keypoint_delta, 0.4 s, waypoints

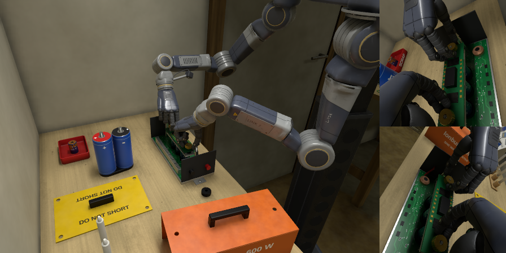R -55 515 868, -1 100 1, 25 1 -97, 26, tips 16 26 124, 24 67 125, 6 67 125, -10 40 63, -21 39 57. L 10 513 737, 1 100 0, 81 -1 -58, 25, tips 15 -27 124, 24 -67 125, 6 -67 125, -10 -40 61, -21 -39 55. Base. Camera 611, 1 51 86, 100 -3 0

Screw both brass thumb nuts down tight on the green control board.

R500500499475499474524499523t500500500i500500500r500500503l500500503 L500500500512500535488500465t500500500i500501500m501499500r500500503l500500504 B500500500
